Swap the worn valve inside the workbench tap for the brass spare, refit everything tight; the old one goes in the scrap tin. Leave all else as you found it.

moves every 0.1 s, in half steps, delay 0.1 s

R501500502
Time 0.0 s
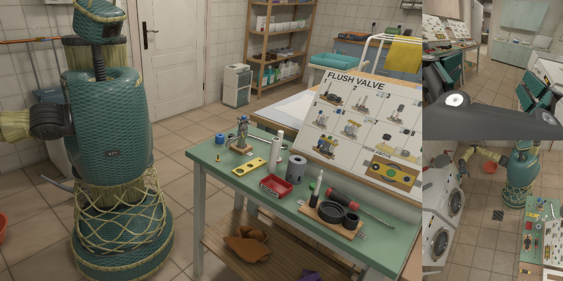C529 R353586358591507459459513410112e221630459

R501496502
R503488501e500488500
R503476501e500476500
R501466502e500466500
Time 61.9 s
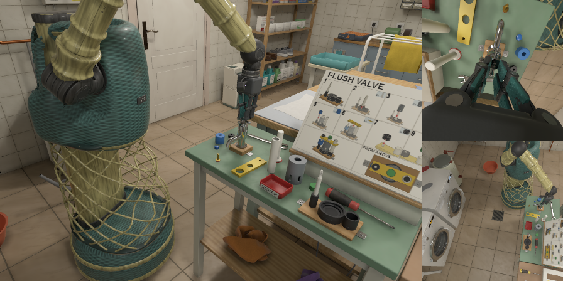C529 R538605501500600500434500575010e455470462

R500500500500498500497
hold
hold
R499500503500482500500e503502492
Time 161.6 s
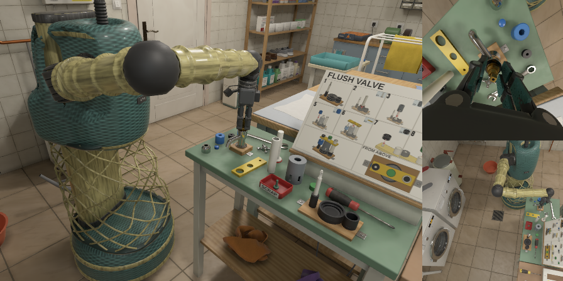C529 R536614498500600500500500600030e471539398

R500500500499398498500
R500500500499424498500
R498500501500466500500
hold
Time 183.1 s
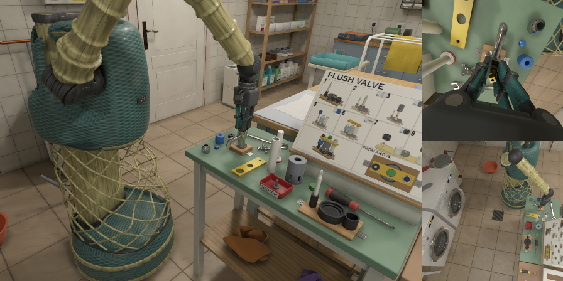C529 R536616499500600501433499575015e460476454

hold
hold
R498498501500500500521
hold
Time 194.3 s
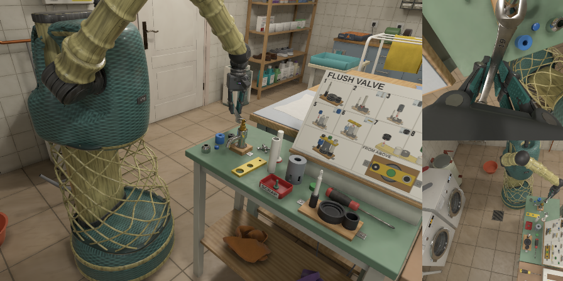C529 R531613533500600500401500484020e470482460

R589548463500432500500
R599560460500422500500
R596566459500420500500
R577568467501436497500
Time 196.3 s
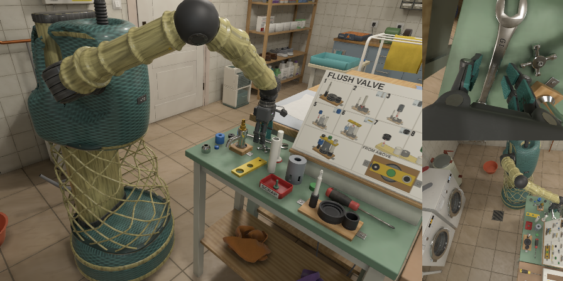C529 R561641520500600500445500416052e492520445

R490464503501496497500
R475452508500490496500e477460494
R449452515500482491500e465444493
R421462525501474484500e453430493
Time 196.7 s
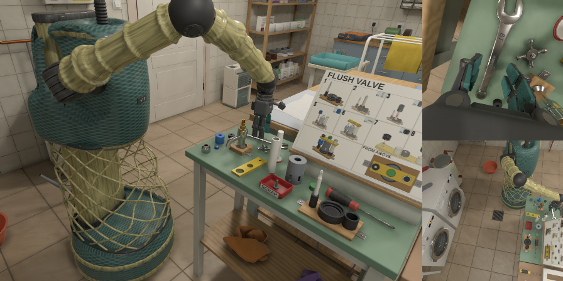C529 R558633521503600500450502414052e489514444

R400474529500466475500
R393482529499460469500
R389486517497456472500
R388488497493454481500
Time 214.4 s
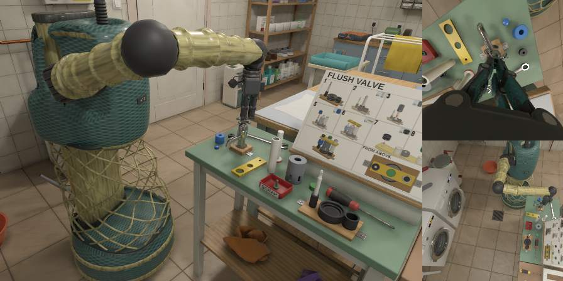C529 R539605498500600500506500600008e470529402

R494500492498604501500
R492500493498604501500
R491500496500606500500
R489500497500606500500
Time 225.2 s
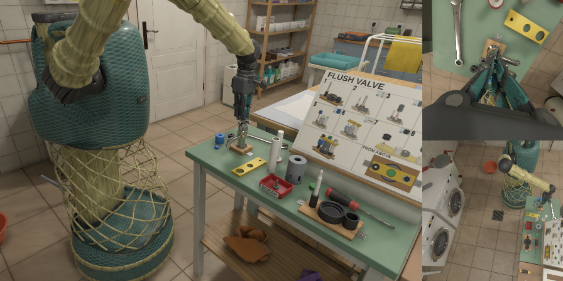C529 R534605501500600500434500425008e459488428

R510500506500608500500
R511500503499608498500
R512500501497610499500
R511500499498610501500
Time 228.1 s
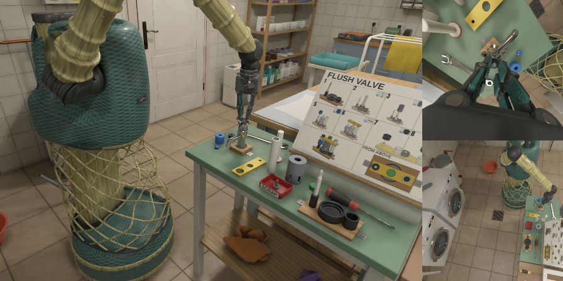C529 R536605502500600500402500518017e456474451

R490500498500390500500
R489500497501390502500
R490500494501392502500
R492500493500392500500e508552433
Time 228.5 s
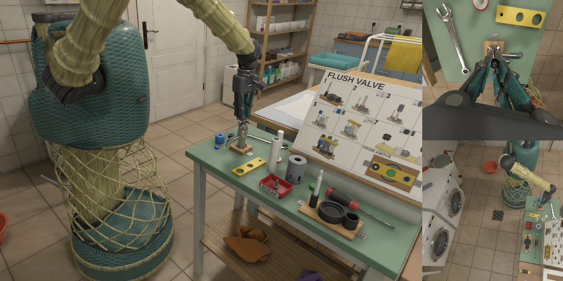C529 R534605501500600500420500440017e459484433

R494500492500390500500e506552438
R495500491500390500500e507554440
R499502489501390502500e509556443
R502502490501392502500
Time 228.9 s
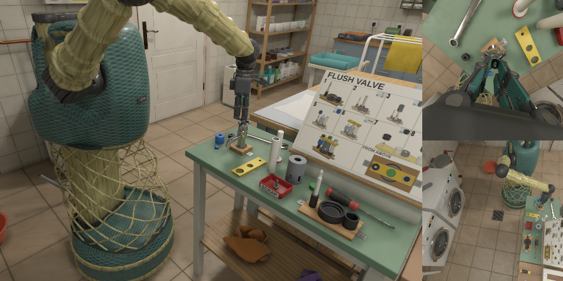C529 R533605499500600500490500400017e460496419

R504500491500392500500
R504500491500394500500
R505500493500396500500
R508500494500396500500
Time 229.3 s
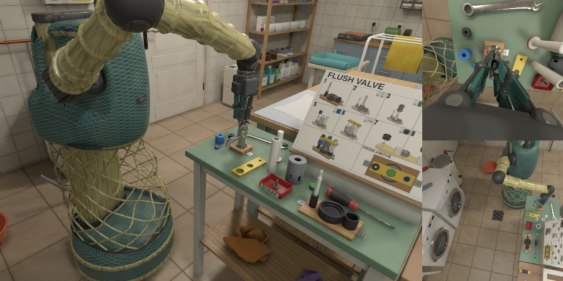C529 R534605497500600500557500418017e462507409

R509500495500396500500
R508502498501396502500
R511502499500396500500
R512500501500394500500
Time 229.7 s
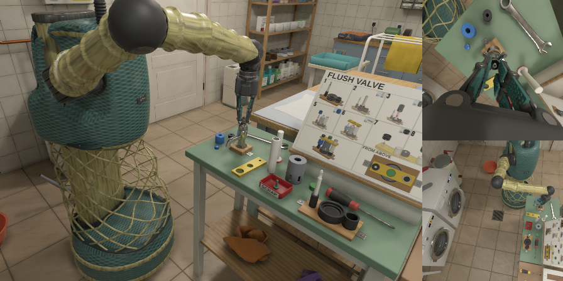C529 R536605496500600500600500492017e465517404

R511500503500394500500
R508500507500396500500
R508500507500396500500
R506500508500396500500
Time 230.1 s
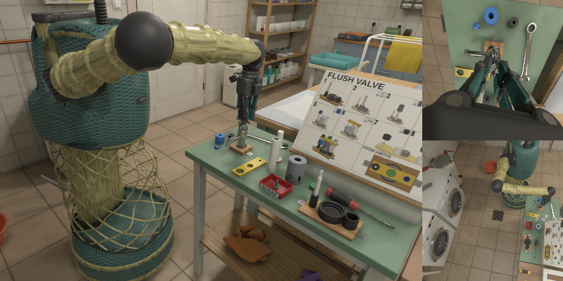C529 R538605497500600500576500565017e468526401

R505500509500394500500
R504500512500394500500
R502502512500396500500
R499500512500396500500
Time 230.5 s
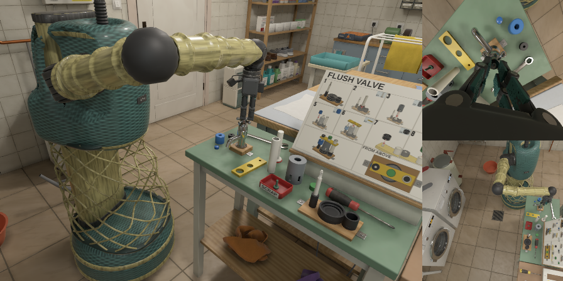C529 R539605499500600500507500600017e471533400

R497500511500396500500
R494502510500396500500e509534495
R496502509500412500500
R497502504500452500500
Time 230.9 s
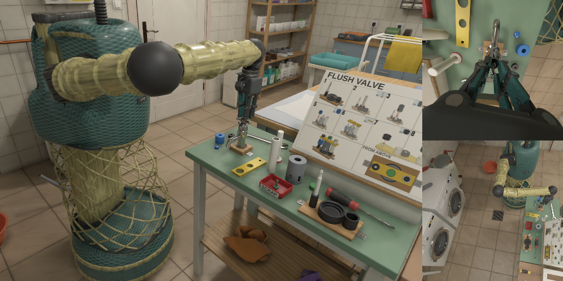C529 R538605501500600500435500576017e473539400

hold
R498500501500498500500
R500500500
hold
R500500500500500500490
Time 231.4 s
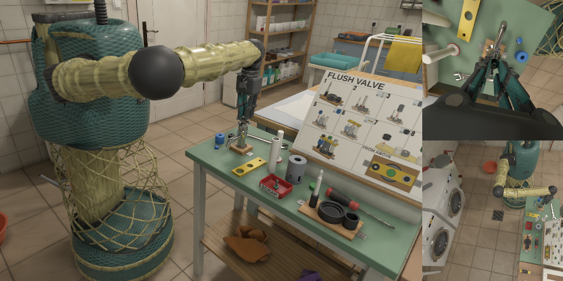C529 R538605501500600500426500567017e473541400

hold
hold
hold
hold
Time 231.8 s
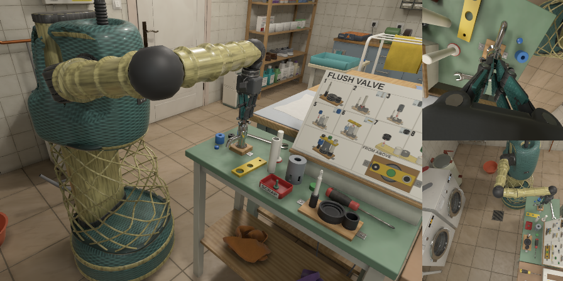C529 R538605501500600500426500567008e473541400

R499500503500502500497
hold
hold
R500498500500518500500
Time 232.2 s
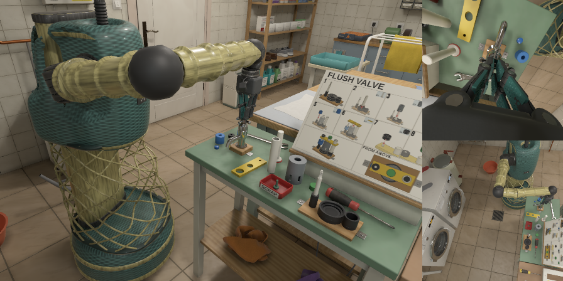C529 R538605501500600500426500567008e473541400

R504498498500542500500
R504498495500570500500
R504498491500592500500
R502498490500604500500
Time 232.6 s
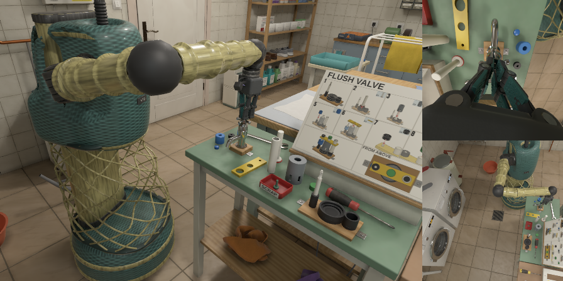C529 R539605500500600500457500590008e473538400

R502498490500606500500e491478500
R499498489500606500500
R497498490500604500500
R494498492500604500500
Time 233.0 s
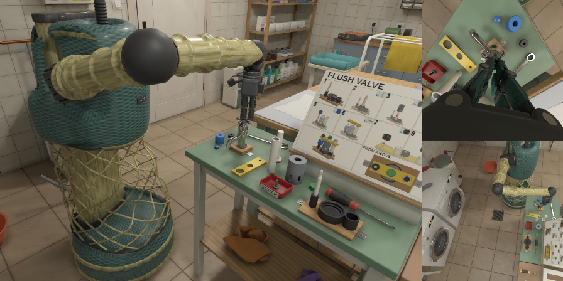C529 R539605498500600500535500594008e470533400

R494498492500604500500
R493498495498604501500
R491498496498606501500
R490498498500606500500
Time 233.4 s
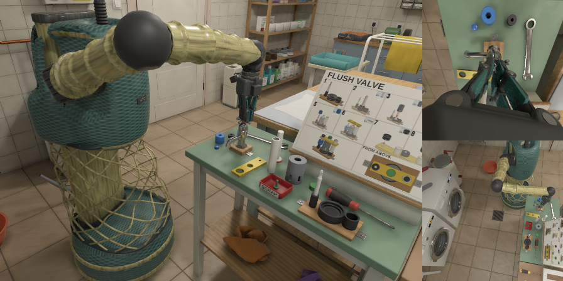C529 R537605496500600500591500542008e467525401

R489498501500604500500
R490498503500604500500
R491498505500604500500
R492498506500606500500e491462521
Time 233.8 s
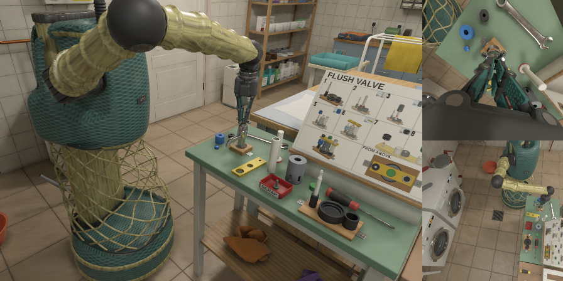C529 R535605496500600500594500465008e464516404

R493498508500606500500
R494498510500606500500
R497498511500606500500
R498498513500608500500
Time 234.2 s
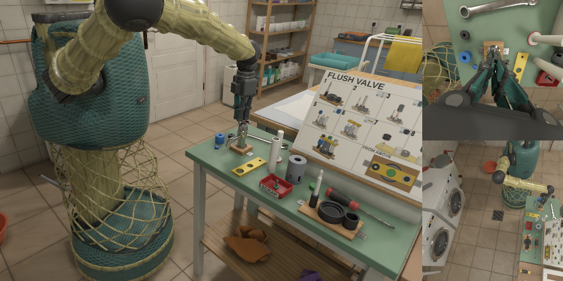C529 R533606498500600500541500409008e462507409

R500498513500610500500
R502498512500610500500
R504498512500610500500
R506498511500610500500
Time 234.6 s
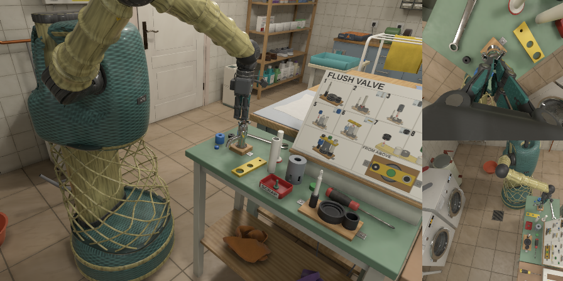C529 R533606500500600500460500408008e461496419

R509498509500610500500
R511498508499610498500
R510498506497610499500
R511498503497608499500
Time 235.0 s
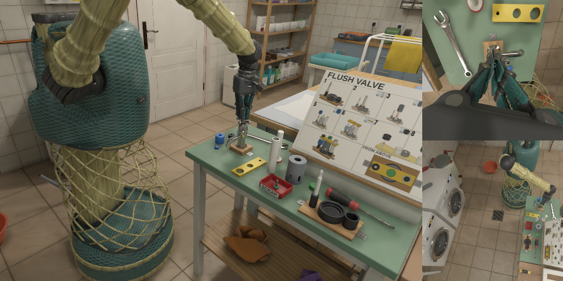C529 R535606502500600501405500468008e459485433

R512498501500608500500e489450587
R511498499500610500500e488454590
R510498497497610499500e488460590
R509498495497596499500e490468580
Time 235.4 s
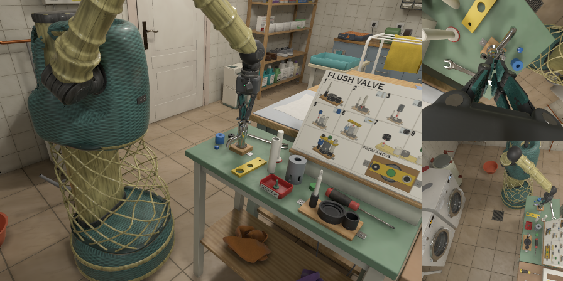C529 R537606501499600501412499548008e457475451

R505498497499554498500
hold
hold
R501498502500500500509
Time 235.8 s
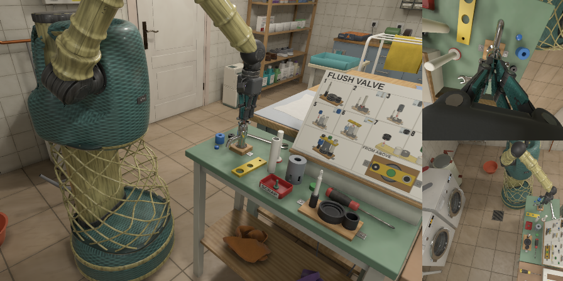C529 R538606501500600501433500575008e455470461

hold
hold
hold
R500500500500498500500
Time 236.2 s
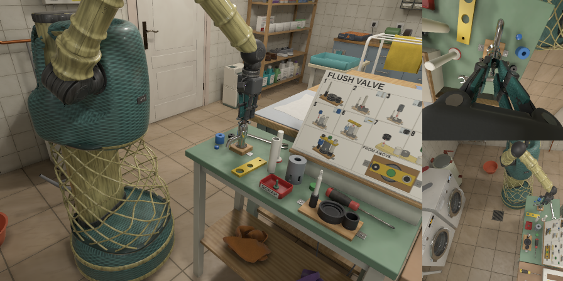C529 R538606501500600501434500575017e455470461

R498500501500484500500
R496498502500466500500
R493498504500438500500
R491500505500410500500
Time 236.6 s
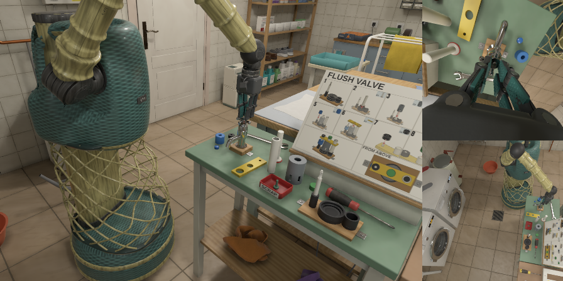C529 R538605501500600500421500561017e456471458

R490500503500394500500
R489502501500390500500
R488500499500390500500
R487500498500390500500
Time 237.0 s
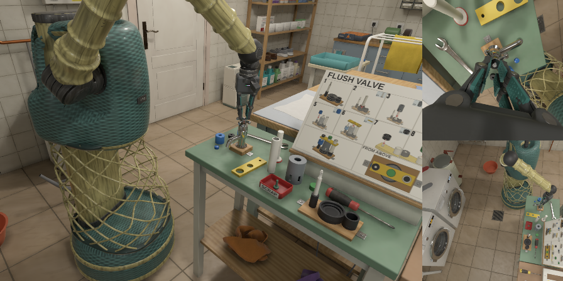C529 R536605502500600500401500487017e458479441

R491500496500390500500
R492500493500392500500
R492500493500392500500e507552440
R494500492500390500500e507552444
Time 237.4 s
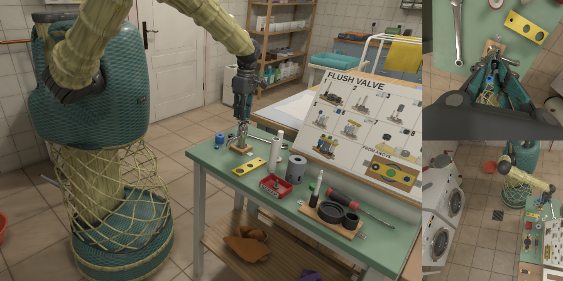C529 R534605501500600500434500425017e460491425

R497502490501390502500e508554446
R501502488501390502500
R502502490500392500500
R503500492500394500500
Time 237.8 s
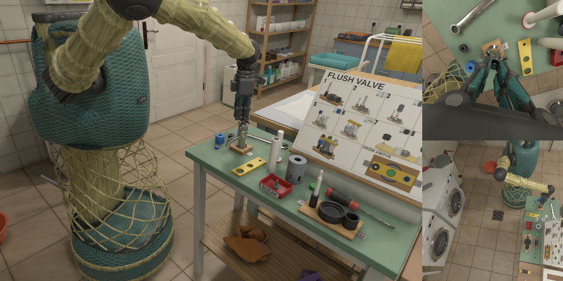C529 R533605498500600500521500402017e462502413

R505500493500396500500
R507500492500396500500
R508500494500396500500
R510500497500396500500
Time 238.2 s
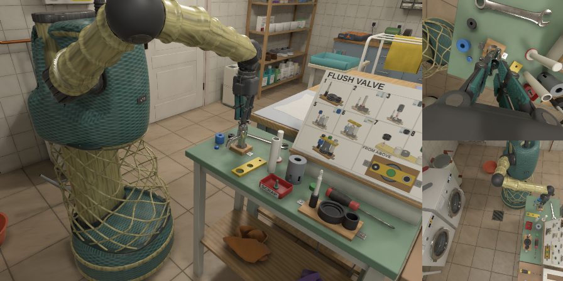C529 R534605496500600500584500446017e463513406

R511500499500396500500
R511500499500394500500
R510500502500394500500
R509500504500396500500
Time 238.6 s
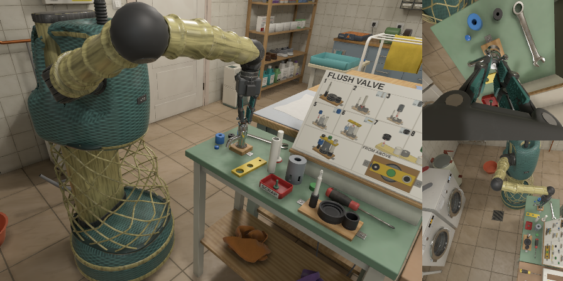C529 R537605496500600500598500522017e466522402

R508500507500396500500
R507502510500394500500
R507502510500396500500
R506500511500396500500
